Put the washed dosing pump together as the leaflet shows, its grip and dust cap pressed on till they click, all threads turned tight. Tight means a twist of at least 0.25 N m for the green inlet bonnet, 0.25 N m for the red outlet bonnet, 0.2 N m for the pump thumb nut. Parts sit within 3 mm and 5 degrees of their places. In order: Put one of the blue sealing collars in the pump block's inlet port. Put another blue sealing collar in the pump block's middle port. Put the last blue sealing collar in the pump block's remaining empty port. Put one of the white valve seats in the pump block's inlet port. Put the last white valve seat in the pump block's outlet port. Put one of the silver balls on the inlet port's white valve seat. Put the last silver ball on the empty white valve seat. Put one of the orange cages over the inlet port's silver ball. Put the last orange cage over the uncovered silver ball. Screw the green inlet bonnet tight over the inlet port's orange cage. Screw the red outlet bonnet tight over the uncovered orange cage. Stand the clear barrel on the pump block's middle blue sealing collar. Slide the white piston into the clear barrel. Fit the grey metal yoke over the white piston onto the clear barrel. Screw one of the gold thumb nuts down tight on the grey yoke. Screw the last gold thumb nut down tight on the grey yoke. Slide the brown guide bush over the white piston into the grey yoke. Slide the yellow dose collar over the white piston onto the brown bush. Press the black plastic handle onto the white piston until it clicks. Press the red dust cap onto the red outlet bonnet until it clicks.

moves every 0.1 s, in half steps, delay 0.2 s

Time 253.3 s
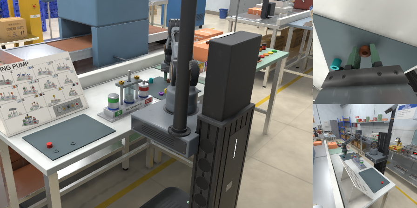C525 R528679719500600500597500477027e531585647

hold
R500482500
R497460497
R490430482500502500500
R479408465500504500500
R466400443500506500500
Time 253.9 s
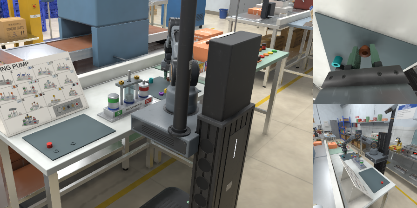C525 R527671717500600500597500476027e531579644

R456400425500508500500
R451406416498508501500
R449408413498508501500
R450412414497508500500
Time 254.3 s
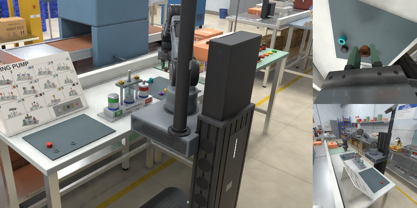C525 R520652705500600501596501472027e528559628

R450410414497506500500
R449410413
R449412413498504501500
R447416411
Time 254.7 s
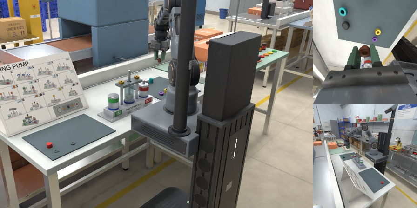C525 R509633686499600500595501467027e526546609

R444424406
R440448399499498498500
R438474396499496498500
R436490394498494501500
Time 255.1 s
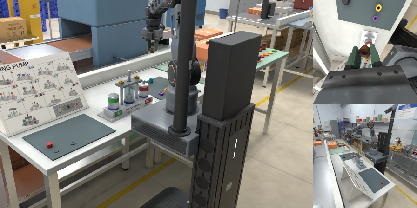C525 R497616666499600501594501466027e528539590

R435498393498492501500
R436506394498490501500
R440514399498488501500
R447534414498488501500
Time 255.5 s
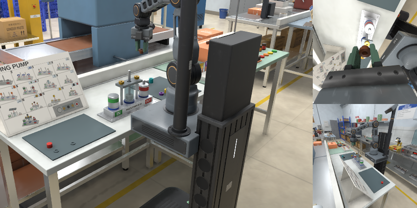C525 R484614643500600501596501471027e532537578

R459554435498490501500
R477552462498494501500
R489536483
R496520493
